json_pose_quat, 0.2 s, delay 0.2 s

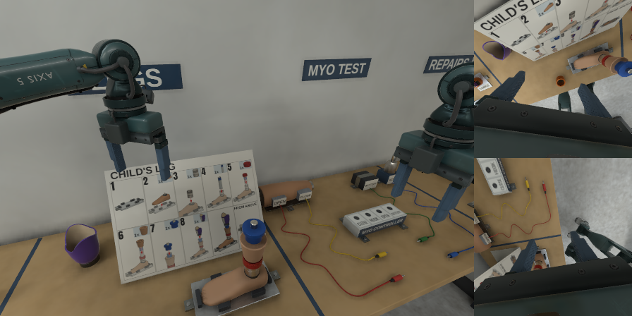R 499 -250 307, -1 0 -100, -84 -54 1, 64. L 471 285 333, -1 0 -100, -12 -99 0, 101. Base. Camera 119 17 571, 87 16 -47, 19 -98 0
{"right": {"position": [0.499, -0.250, 0.307], "rotation": [0.004, 0.878, -0.479, -0.006], "gripper": 0.064}, "left": {"position": [0.471, 0.285, 0.333], "rotation": [0.002, 0.998, -0.060, -0.003], "gripper": 0.101}, "base": [0.000, 0.000, 0.000]}

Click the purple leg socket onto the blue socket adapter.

{"left": {"position": [0.468, 0.402, 0.360], "rotation": [-0.001, 0.945, 0.327, -0.003], "gripper": 0.109}}
